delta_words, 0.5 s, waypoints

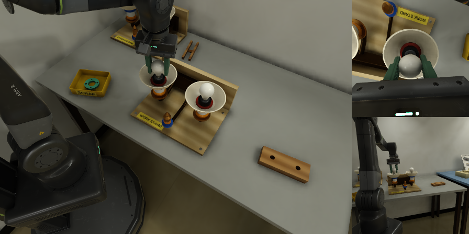R -44 477 505, 0 100 1, -98 0 18, 41. Camera 661, 2 83 56, 100 -2 0

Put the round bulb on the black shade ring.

R left 1 down 2 near 2 cw 3 open 15
